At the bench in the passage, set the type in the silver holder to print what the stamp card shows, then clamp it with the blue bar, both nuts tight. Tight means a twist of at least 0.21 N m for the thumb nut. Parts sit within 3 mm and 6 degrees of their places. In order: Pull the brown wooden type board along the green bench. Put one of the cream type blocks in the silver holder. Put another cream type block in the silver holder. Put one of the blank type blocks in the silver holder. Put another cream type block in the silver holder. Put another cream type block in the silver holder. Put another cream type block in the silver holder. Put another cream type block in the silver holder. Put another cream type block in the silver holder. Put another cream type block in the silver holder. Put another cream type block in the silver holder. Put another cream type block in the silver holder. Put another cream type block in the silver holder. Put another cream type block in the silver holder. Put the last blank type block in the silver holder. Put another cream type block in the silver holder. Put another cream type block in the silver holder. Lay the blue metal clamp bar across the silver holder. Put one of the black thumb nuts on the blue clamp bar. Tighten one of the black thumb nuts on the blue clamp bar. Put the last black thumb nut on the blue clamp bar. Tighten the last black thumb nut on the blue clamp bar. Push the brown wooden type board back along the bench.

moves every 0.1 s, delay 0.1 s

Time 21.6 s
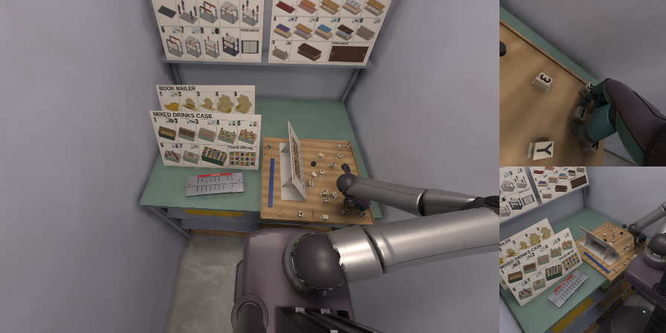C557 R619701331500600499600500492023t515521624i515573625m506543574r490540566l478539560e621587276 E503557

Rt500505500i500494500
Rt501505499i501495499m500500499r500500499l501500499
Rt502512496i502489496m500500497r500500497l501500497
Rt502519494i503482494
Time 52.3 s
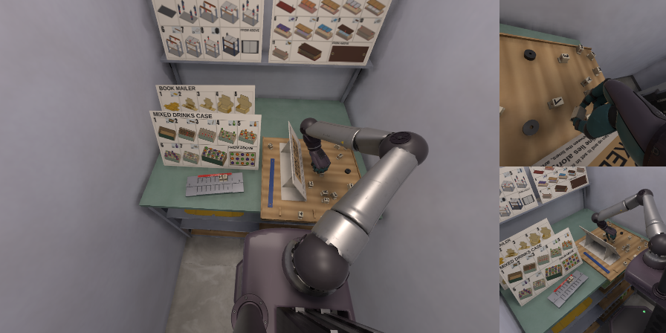C557 R582687369500600500564500423009t515531624i515564625m507545563r490543556l478542551e597592323 E503557

R477447497501479500500e494463488
R466440496502473501500e491458486
R455440495502469502500e487459487
R449443495502466502500e484460489
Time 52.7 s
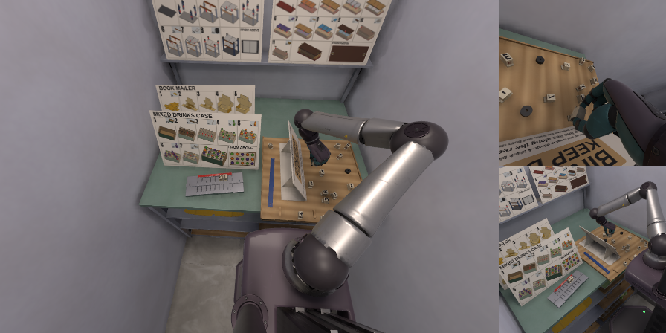C557 R573669369499600501582502443009t515531624i515564625m507545563r490543556l478542551e596579319 E503557

R443450495501464502500e482467493
R439456496500462502500e481472496
R436466496500461503500e481480501
R435474497499460503500e481487505
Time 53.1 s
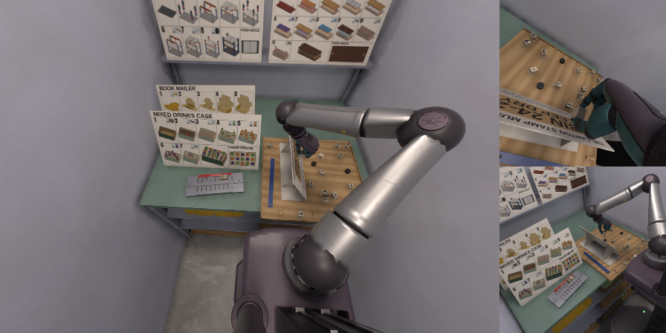C557 R553652367496600501599504484009t515531624i515564625m507545563r490543556l478542551e590567316 E503557

R434485498498459503500e481494511
R433494499498459502500e479501517
R432503499498459502500e478506522
R431510499498459502500e475511526
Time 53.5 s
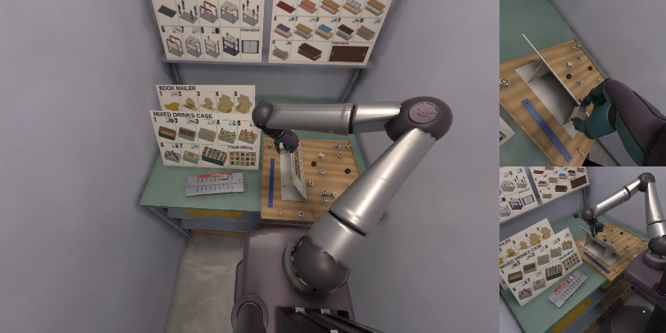C557 R529647367494600496594507533009t515531624i515564625m507545563r490543556l478542551e583563319 E503557

R430517499498460501500e471515530
R430523498498461501500e467520532
R429528498498463501500e464523532
R430531497498465501500e461525530
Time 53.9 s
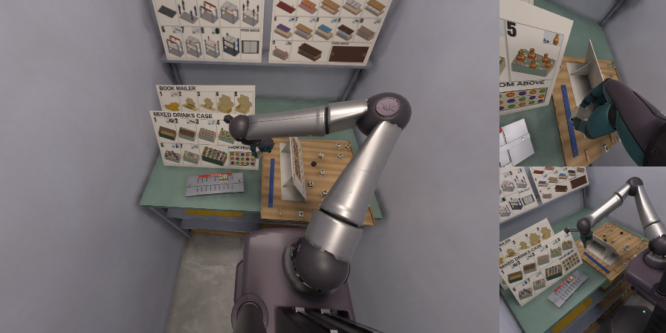C557 R505653366496599490568510573009t515531624i515564625m507545563r490543556l478542551e573568329 E503557

R430533496499466501500e458528529
R431536496499468501500
R432538495500469502500
R435541495500471502500
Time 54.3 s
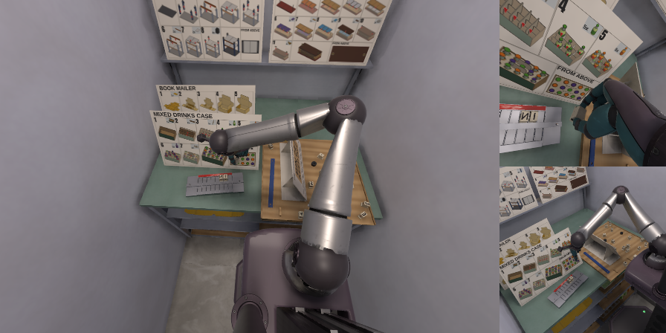C557 R480665365500599487533512594009t515531624i515564625m507545563r490543556l478542551e558577339 E503557

R443543495500474502500e461534517
R453543496500477501500e468535514
R467540497500482501500
R479535498500487501500
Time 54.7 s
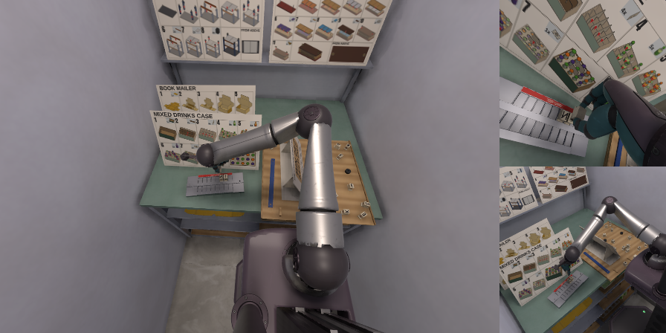C557 R461680363504599487501513599009t515531624i515564625m507545563r490543556l478542551e544589345 E503557

R490526499500492501500
R496518499
R500509500501498501500
hold
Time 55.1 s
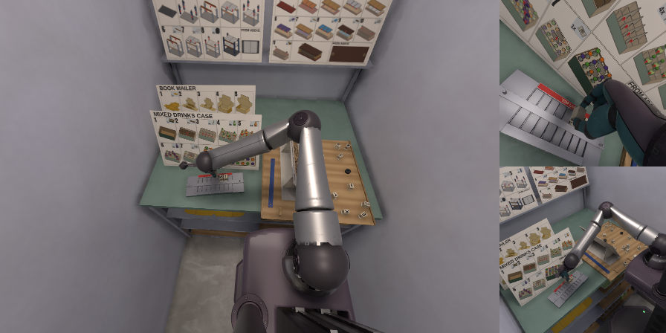C557 R456689363505599487491513599009t515531624i515564625m507545563r490543556l478542551e539595347 E503557

hold
hold
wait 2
R502499499t501518494
hold
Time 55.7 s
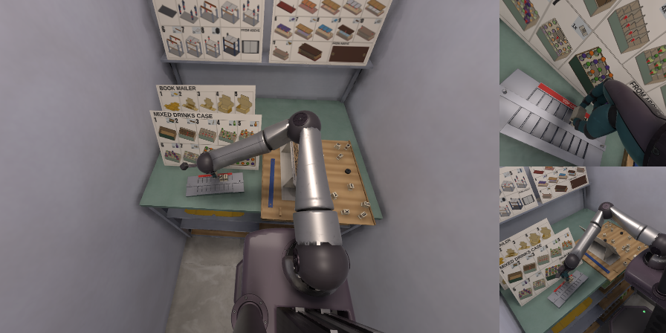C557 R456690363504599488491513599009t515531624i515564625m507545563r490543556l478542551e539596347 E503557

hold
hold
R502506499499501500500
R502513499
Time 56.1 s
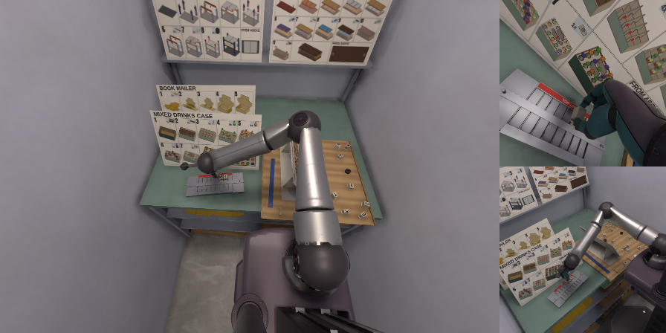C557 R456690363504599488491512599009t515531624i515564625m507545563r490543556l478542551e539596347 E503557

R501517499
R500515499
R500511499
R501508499
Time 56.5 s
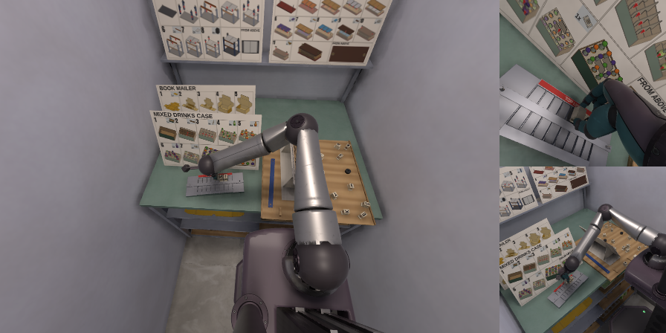C557 R457696363504599487492514599009t515531624i515564625m507545563r490543556l478542551e538599348 E503557

R501505499
R501504499
R501502500
R501501501
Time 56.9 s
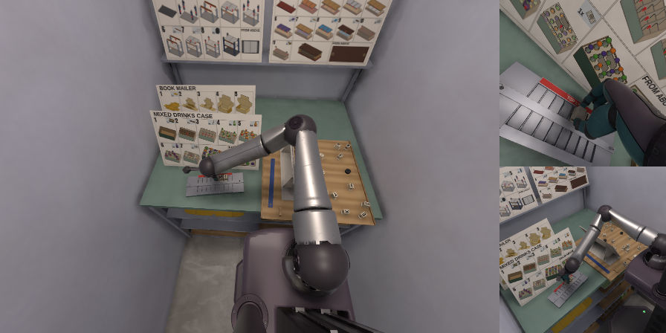C557 R457698363504599487492513599009t515531624i515564625m507545563r490543556l478542551e537600348 E503557

R501501500503501501500e501506501
R501502498506501501500e497503500
R501502496509500501500
R501502496510500501500
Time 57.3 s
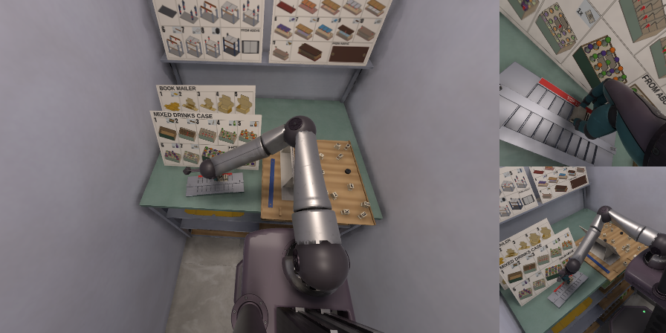C557 R457699363503600491492509599009t515531624i515564625m507545563r490543556l478542551e537601348 E503557

R501501496509500501500
R501501497
hold
R501500498501500500500
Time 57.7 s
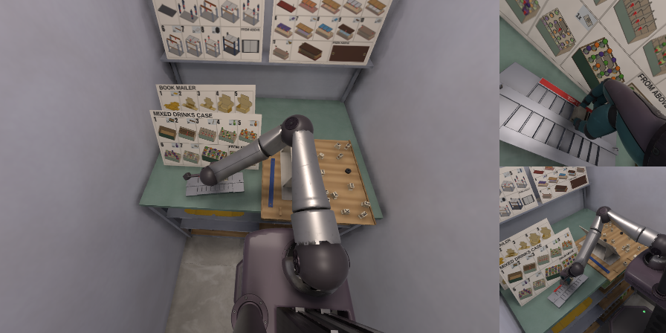C557 R457699363502600500492500600009t515531624i515564625m507545563r490543556l478542551e535600348 E503557

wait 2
R501499499
Rt501514496i502487496
Rt500505499i500496499
Rt500499500i500501500
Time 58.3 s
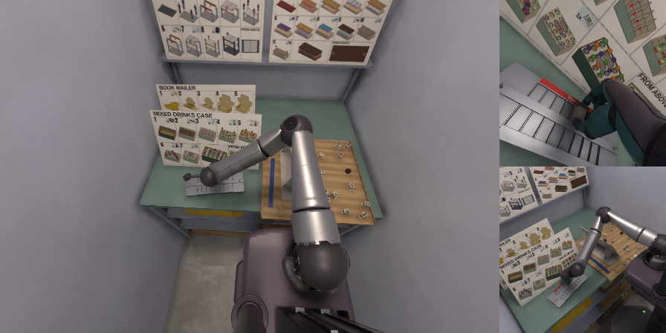C557 R457699362502600501492500600009t515531624i515564625m507545563r490543556l478542551e535600348 E503557

Rt500497500i500503500
hold
hold
R501498499t500498500i500499500m500499502r500499502l500499501
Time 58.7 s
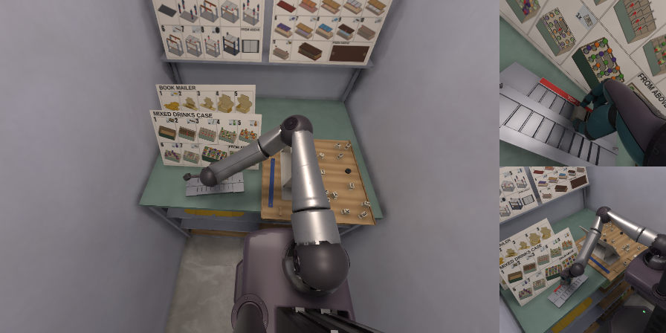C557 R457699362502600501492500600013t514528624i515567625m507545563r490543556l478542551e535600348 E503557

R501494499i500499500m500499505r500497503
R501486499t501496500i500502500m500500506r500498506l501498505
R502473498500503500500i500503500m500500503r500500504l501499504e504485498
R506460497500507500500m500500502r500499503e508480497
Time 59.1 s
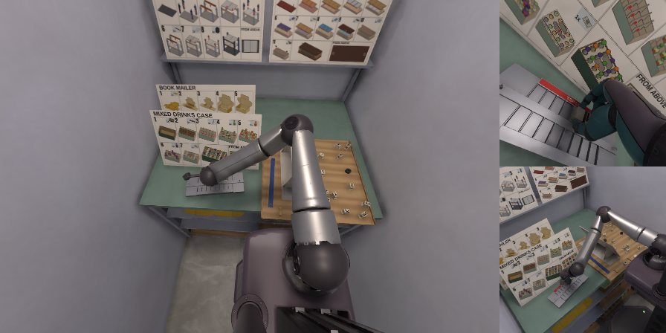C557 R457697362502600501492500600015t515526624i515568625m507544567r490540559l478541552e535599348 E503557

R516449492500514500500m499500502r500500502l500500502
R529444487500519500500t500499500m499499505r500500502
R542445480500522500500m500500502r500500502l500500502
R552449476500524499500m500500502r500500502l500500502e532464487
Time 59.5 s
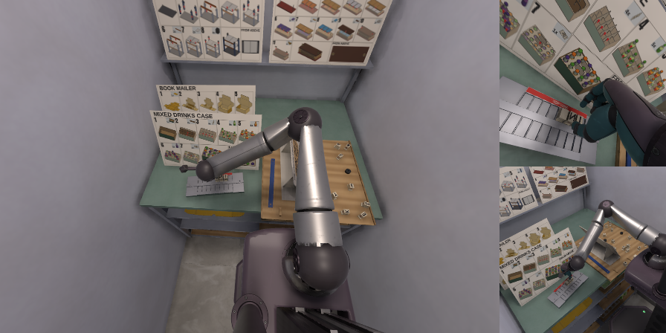C557 R461682360502600500506499600019t515524624i515570625m506544571r490540563l478540556e539590346 E503557

R559456474499524499500m500500502r500500502e537468485
R563461474499524499500m500500502r500500502l500500501e540470482
R567466475499524500500m500500502l500500501e544472478
R569470475499525500500l501499501e548474475
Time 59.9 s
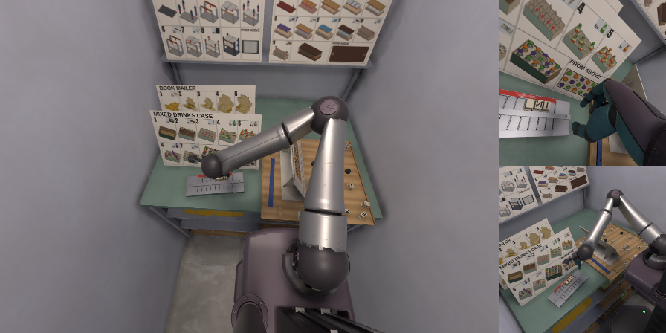C557 R480666353502600500534500594019t515523624i515570625m506544573r490540565l478540558e552578341 E503557

R570473477499527500500e549477472
R571475479499529499500e549478468
R573478482499531499500e550479463
R574482484500532499500e544469453
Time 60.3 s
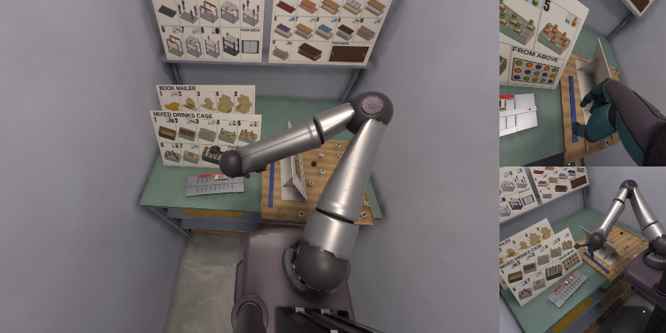C557 R504656345501600499561500579019t515523624i515570625m506544574r490540566l479539559e569569331 E503557

R575487486500533500500e542469447
R575491488500534500500e540476447
R575498490500535500500e541489451
R575504492500534500500e538498456
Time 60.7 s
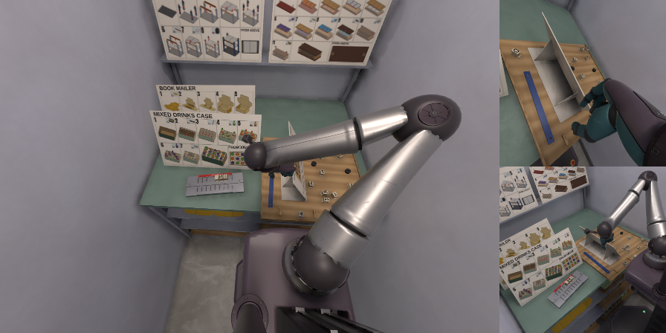C557 R530651341500600499587500549019t515523624i515570625m506544574r490540566l479539559e585560314 E503557

R574514493500532500500e535504461
R572522493500530500500e532509467
R568533493500525499500e529515475
R564541493501521499500e527521481
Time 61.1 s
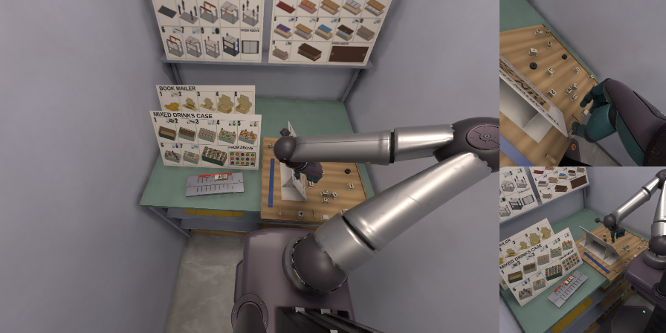C557 R556655339499600498599501511019t515523624i515570625m506544574r490540566l479539559e598560300 E503557

R558548492501516499500e525526487
R552552492501512499500e523529492
R544551492501508499500e520530496
R537548493501505499500e518529498
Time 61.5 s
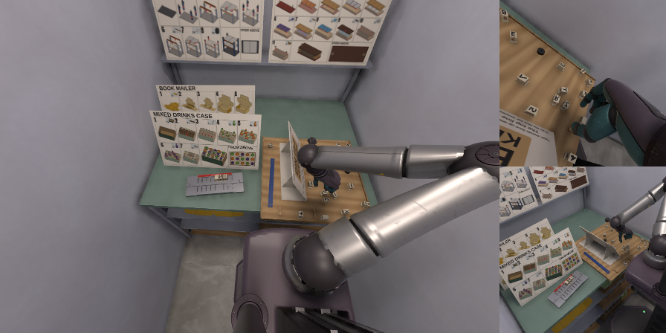C557 R577670336499600499599501489019t515523624i515570625m506544574r490540566l479539559e607569294 E503557

R528541494501503499500e514526500
R521534495
R513524497
R507515498500501500500
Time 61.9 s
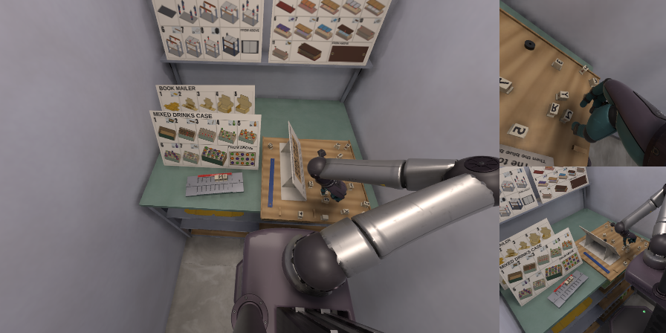C557 R588686335500600500599500484019t515523624i515570625m506544574r490540566l479539559e612578293 E503557

R503507499
hold
R500500499
hold
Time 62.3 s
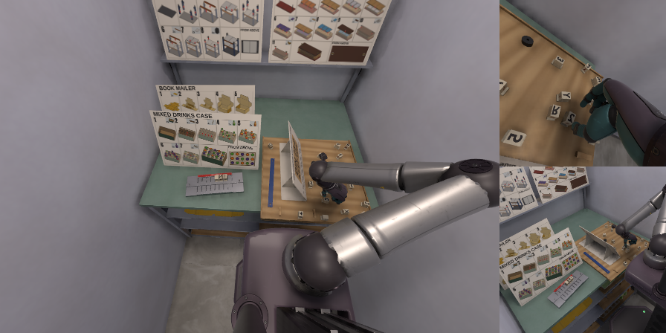C557 R590690334499600499599500483019t515523624i515570625m506544574r490540566l479539559e613580294 E503557

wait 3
R498500499
hold
R498500499
hold
hold
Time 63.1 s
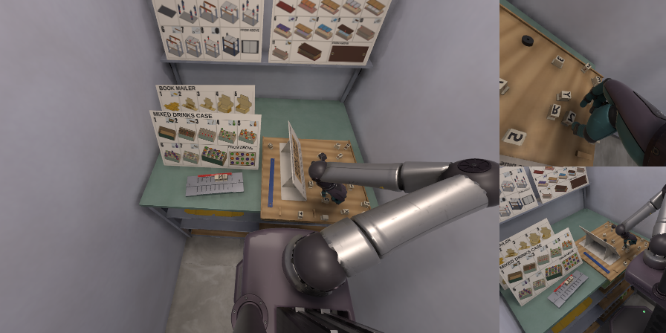C557 R590690334500600500599500483019t515523624i515570625m506544574r490540566l479539559e613581294 E503557

R499508500500499499500
R499516500
R498522500
R499522500501499500500e503520509
R499518499e503518506
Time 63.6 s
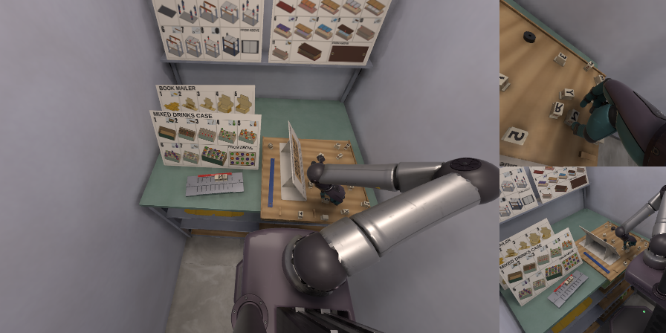C557 R590694335500600499599500484019t515523624i515570625m506544574r490540566l479539559e613584297 E503557

R500513499
R499508499
hold
hold
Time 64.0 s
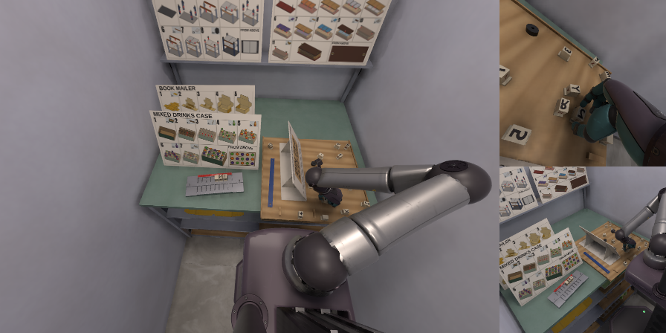C557 R590700335500600500599500485019t515523624i515570625m506544574r490540566l479539559e614589299 E503557

hold
Rt500505500i500495500
Rt500501500i500499500
Rt500507499i500493499m500500498r500500499l500500499
Rt500503500i500495500m499500500r499500500l500500501
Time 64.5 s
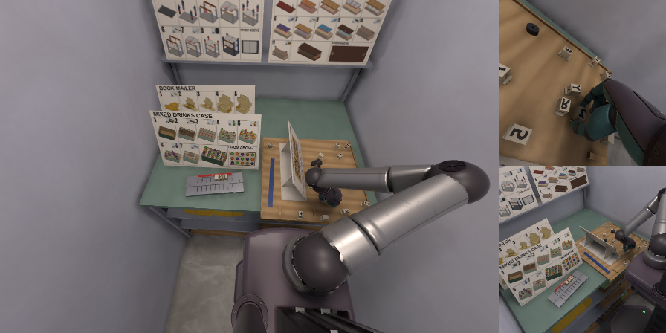C557 R590700335500600500599500485015t515526624i515568625m506544574r490540566l479539559e614589299 E503557

Ri500496500m500500501l500500501
Rt500499500i500499500m500500501
Rt501507498i501493498m500500498r500501498l500500498
Rt501514496i502486496m500500497r500500497
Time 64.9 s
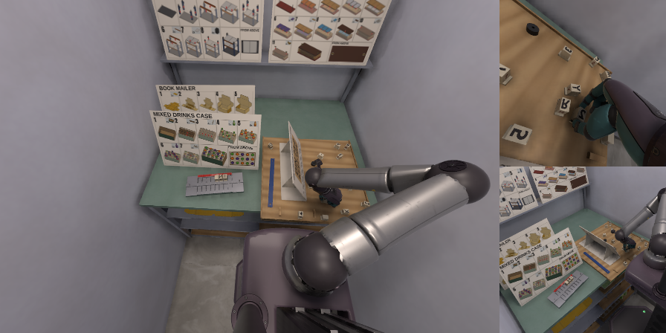C557 R590700335500600500599500485012t515528624i515565625m506543574r490540566l479539560e614589299 E503557

R500499499t501517495i502485495m500500497l501500497
R500495499t501517495i502484494m500500497r500500497l501501497
R500491499m500500497r500500497
R499483499t502517495m500500497r500500497l501500498
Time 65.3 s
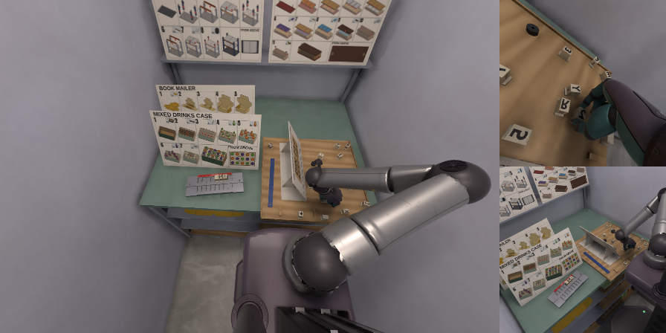C557 R590700335500600500599500485009t515529624i515563625m506544570r490540562l479540556e614589299 E503557

R500478499i503485495m500500497r500500497l500500498
R500476499
R500478499m500500497r500501497l500500498e498484490
R499485498
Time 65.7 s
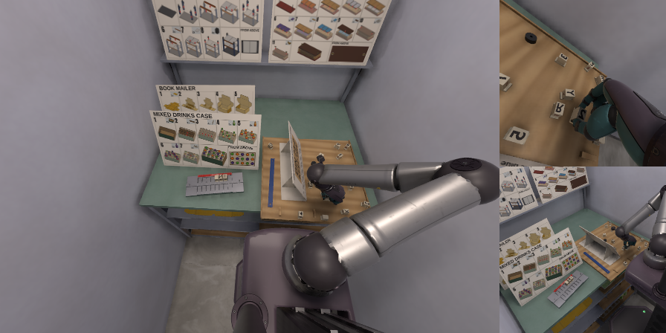C557 R590692335500600500599500485009t515529624i516563625m506544567r490540559l479540554e613583297 E503557

Rm500500497r500501498l500501498
hold
hold
R500494500500499500500m500501499r500501499l500501499
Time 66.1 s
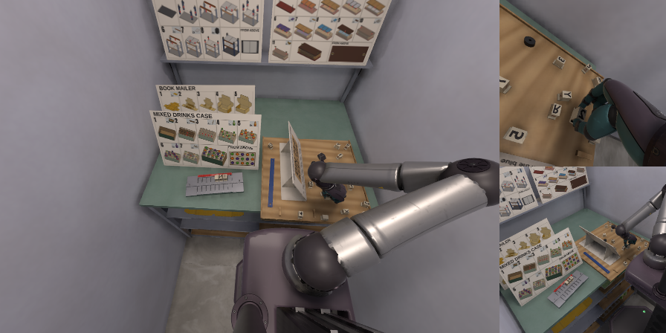C557 R590690334500600500599500485009t515529624i516563625m506544564r490541557l478541552e613581295 E503557

R499487499500496500500
R495474499500492500500
R489463499500489500500r500502499e492469482
R479451500500485501500e487461478
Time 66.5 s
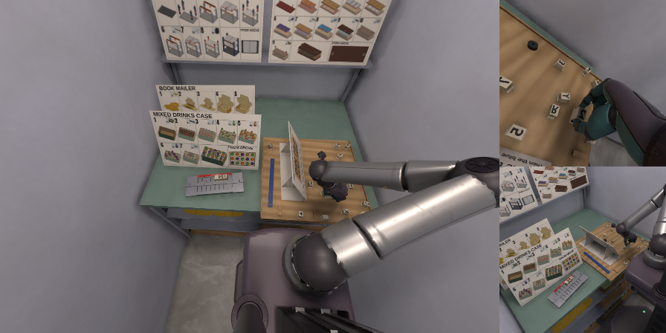C557 R589684334500600500600500491010t515529624i516563625m506545563r490542556l478542551e612577293 E503557

R468444500500483501500e482458477
R457443500500482501500e479458482
R449446500500482501500e477463487
R443452501500482502500e477470497
